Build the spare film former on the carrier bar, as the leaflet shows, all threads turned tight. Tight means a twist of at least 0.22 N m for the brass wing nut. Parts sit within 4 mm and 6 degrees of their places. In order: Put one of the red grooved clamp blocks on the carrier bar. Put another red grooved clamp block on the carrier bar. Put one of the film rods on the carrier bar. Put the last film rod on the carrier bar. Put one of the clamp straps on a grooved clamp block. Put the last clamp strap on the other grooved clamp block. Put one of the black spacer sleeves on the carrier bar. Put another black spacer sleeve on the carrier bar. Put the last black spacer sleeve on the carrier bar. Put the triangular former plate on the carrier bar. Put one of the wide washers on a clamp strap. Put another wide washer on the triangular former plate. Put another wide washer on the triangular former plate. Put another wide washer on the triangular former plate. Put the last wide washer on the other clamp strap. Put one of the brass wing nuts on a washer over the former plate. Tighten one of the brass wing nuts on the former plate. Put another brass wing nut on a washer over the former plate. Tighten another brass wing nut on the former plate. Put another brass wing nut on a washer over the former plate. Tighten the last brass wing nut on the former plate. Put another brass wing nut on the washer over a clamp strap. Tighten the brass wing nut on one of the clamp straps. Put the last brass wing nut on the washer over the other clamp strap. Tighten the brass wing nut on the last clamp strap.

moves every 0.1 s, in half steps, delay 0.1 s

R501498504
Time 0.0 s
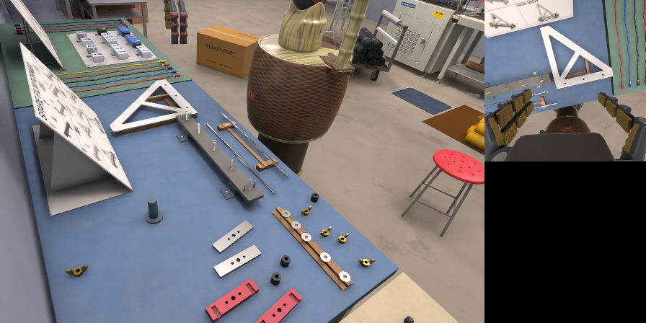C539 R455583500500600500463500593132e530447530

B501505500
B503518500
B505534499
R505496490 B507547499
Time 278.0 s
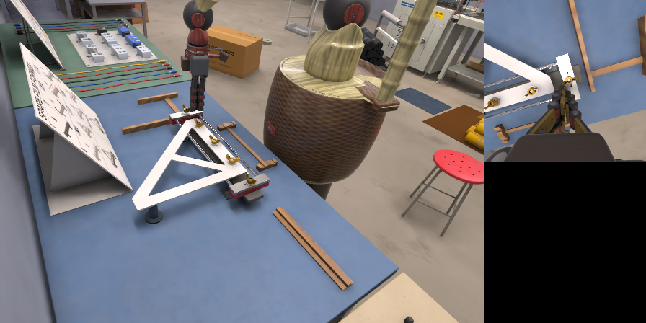C539 R475629474499600500469499595000e523467478

R417496499
R431496539
R463496570
R511496575
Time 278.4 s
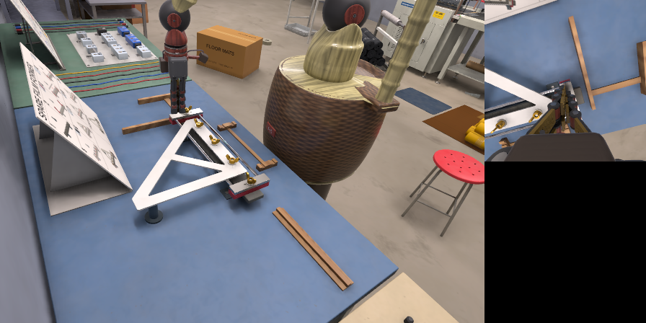C539 R460629471500600500469500595000e515471477

R554496558
R584498530
R594498508
R567496475
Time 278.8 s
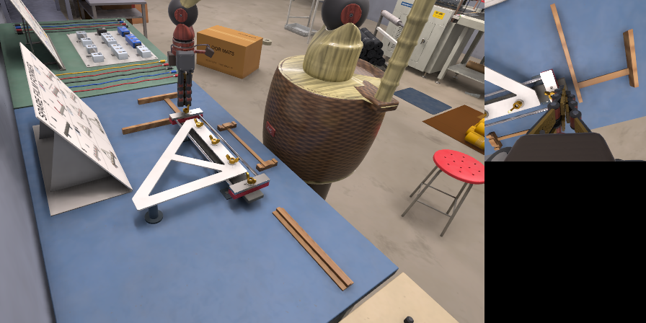C539 R468629483499600499469500595000e519469483

R534498440
R488500424
R455500431
R427498462
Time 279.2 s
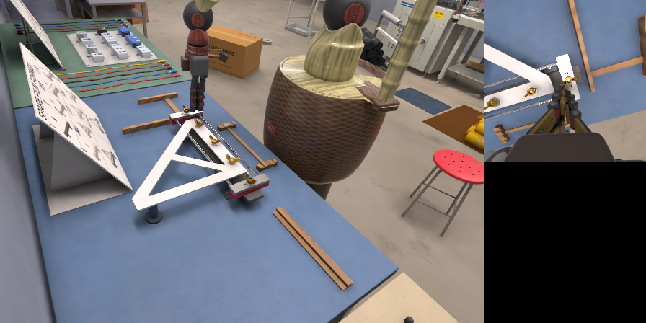C539 R475629474499600500469499595000e522467478

R417496499
R430496537
R460498569
R511496575
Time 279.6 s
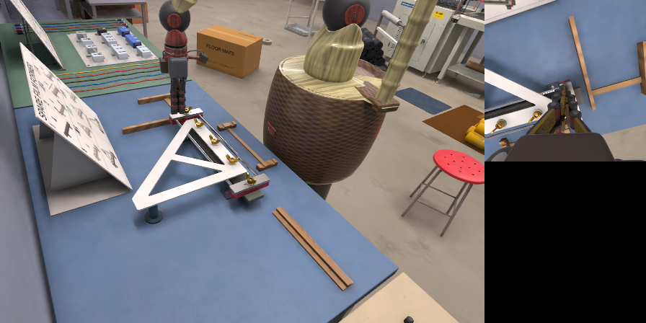C539 R460630471500600500469500595000e515471477

R553494560
R585496532
R594498508
R567498473
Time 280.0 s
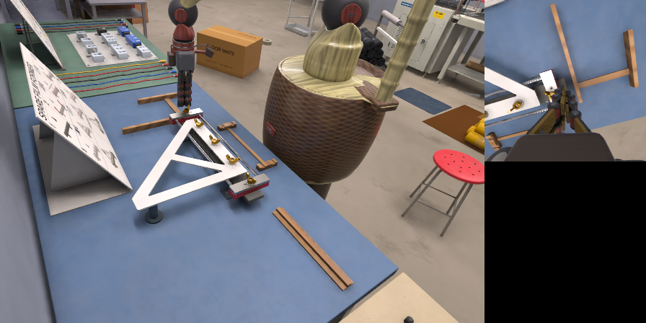C539 R468630483499600499469501595000e519469483

R534500440
R489500425
R455498431
R427496462
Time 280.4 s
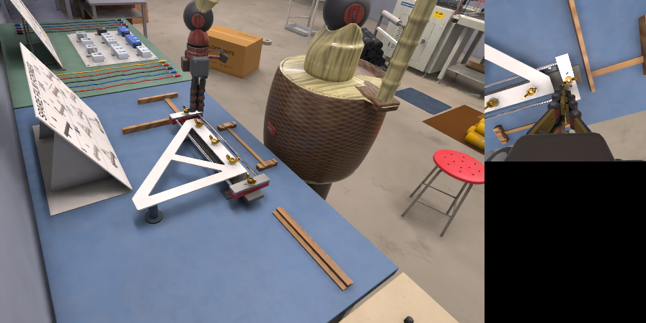C539 R475630474499600500469499595000e522468478

R419498498
R430498537
R460498569
R508496573
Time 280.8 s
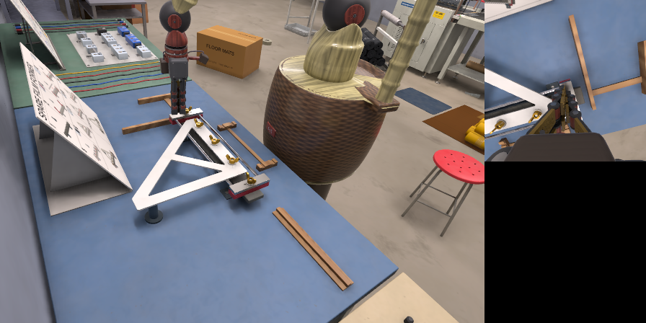C539 R461630471500600500469500595000e515472476

R553494560
R585496532
R594498508
R568488495
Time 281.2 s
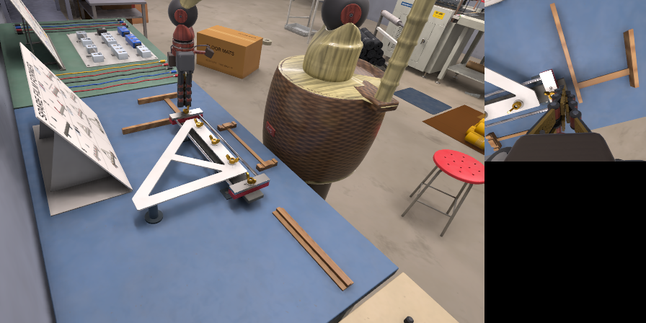C539 R468630483499600499469500595000e519469483

R534472495502500499526
R497466491
R476478479499500498500
R465492472
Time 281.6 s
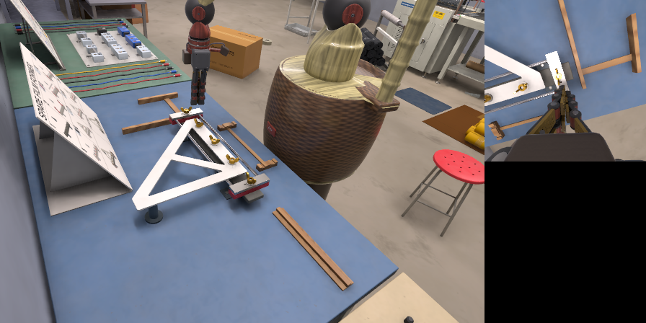C539 R476626482498600500469499595000e525465482

R460496469
R469496477
R487496488
R501496497
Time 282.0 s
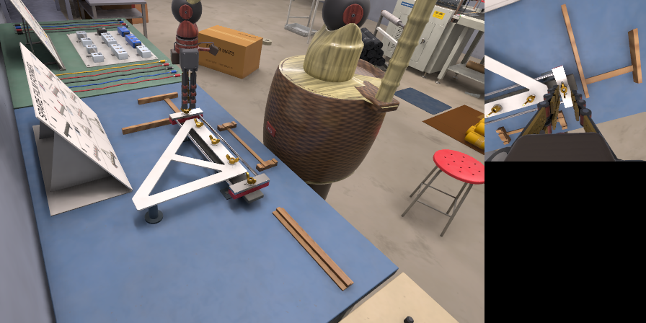C539 R468625476500600500469500595026e522466479

hold
hold
R502510499
R502524499
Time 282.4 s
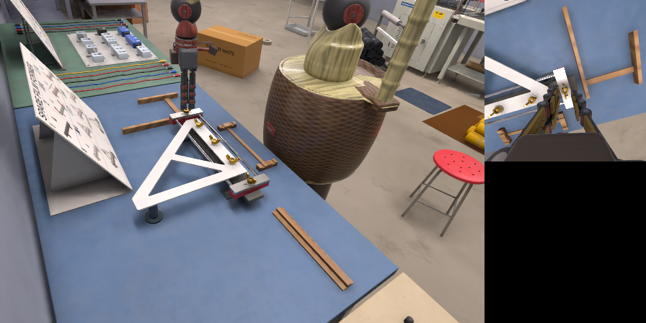C539 R468625476499600500469500595026e522466479

R503530501
R501522502500506500482
R503510501501538502500
R504502501501572502500
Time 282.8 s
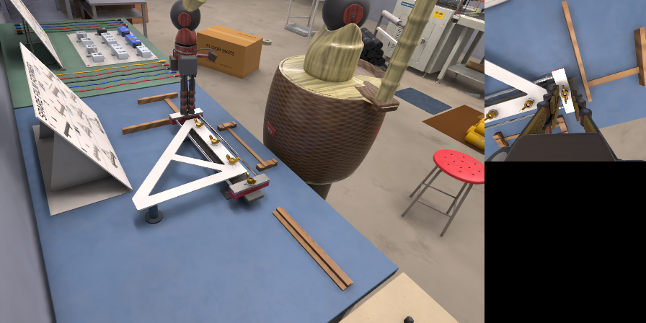C539 R468630476500600500470500595026e518470479

R504498501500578500500
R502498499500566500500
R503498501500558500500
R503496501500556500500
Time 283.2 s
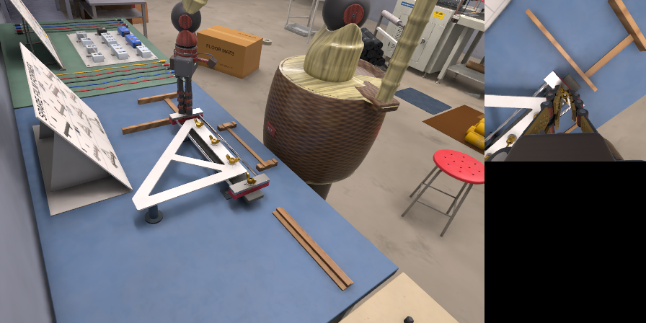C539 R468631475499600500517500599015e518470479

R503496501500554500500
R503496501500554500500
R503496501500554500500
R503496501500556500500
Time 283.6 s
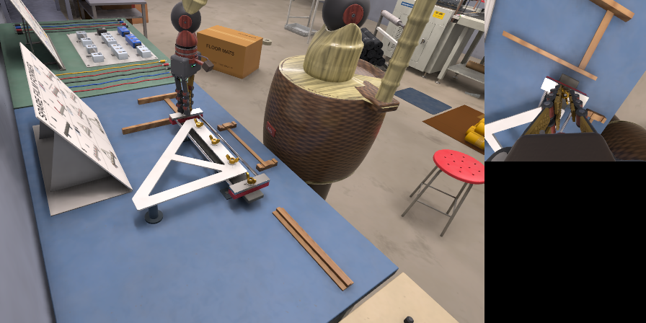C539 R468631475499600500553500585014e518470479

R505496502500556500500
R505496502500554500500
R505496502500554500500
R504496501500554500500
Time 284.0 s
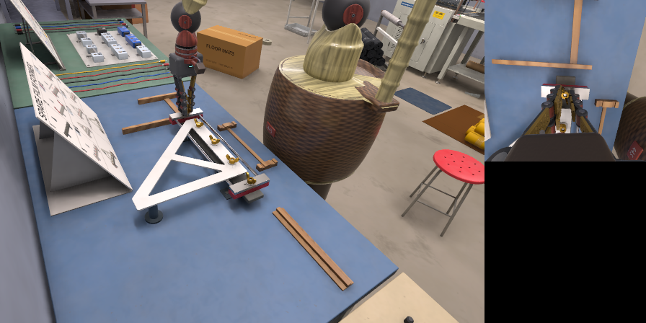C539 R468631475500600500581500559014e518470479

R504496501502556499500
R504496501502556499500
R504496501500556500500
R504496501500554500500
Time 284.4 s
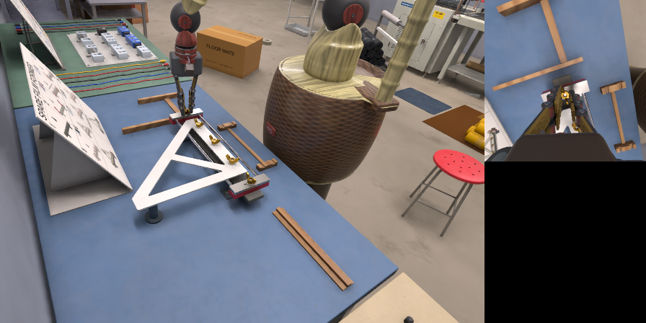C539 R468631475500600501597500524014e518470478

R504496501500554500500
R504496501500556500500
R504496501502556499500
R504496501502556499500
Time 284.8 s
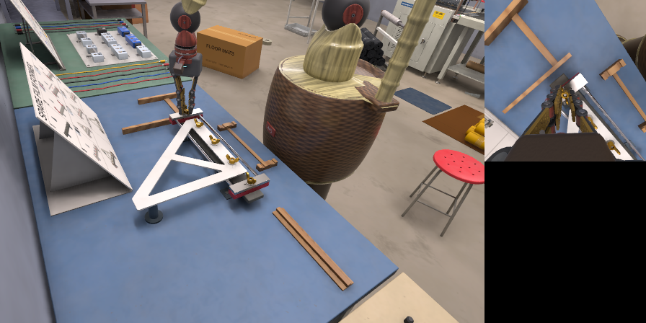C539 R468631475500600500599500487014e518470479

R504496501500556500500
R504496501500554500500
R504496501500542500500
R504496501500528500500
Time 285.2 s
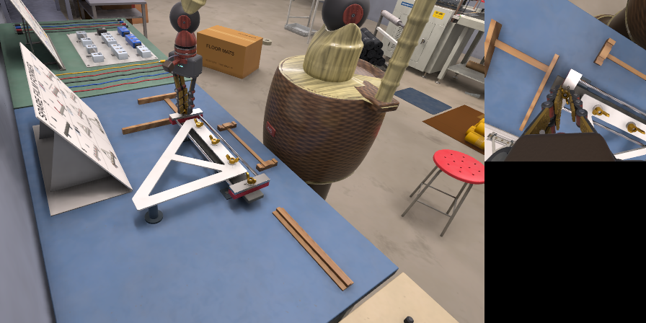C539 R468631475500600500587500451014e518470479

R504496501500522500500
R504496501500520500500
R504496501500520500500
R506496500500520500500
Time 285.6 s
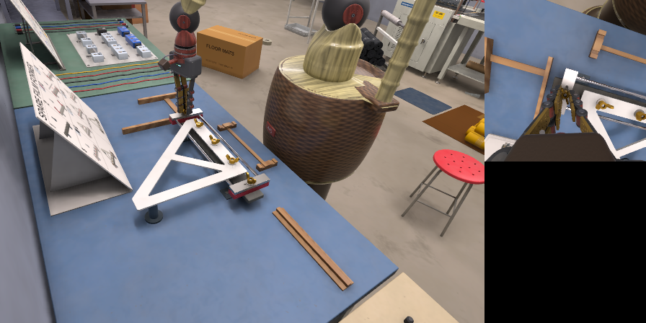C539 R468631475500600500578500437014e518470479

R506496500500520500500
R506496500502520499500
R506496500502520499500
R506496500500520500500
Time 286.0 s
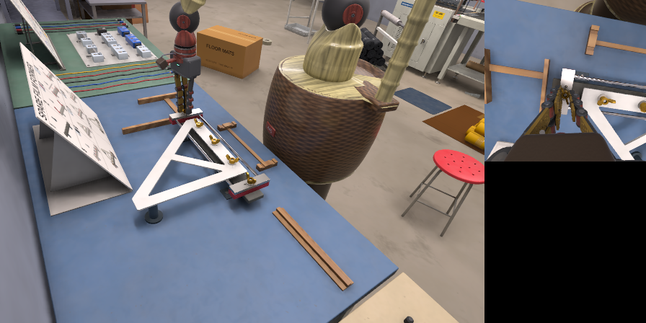C539 R468631475501600500569500428014e518470479

R506496500500520500500
R506496500500520500500
R506496498502520499500
R506496498502520499500
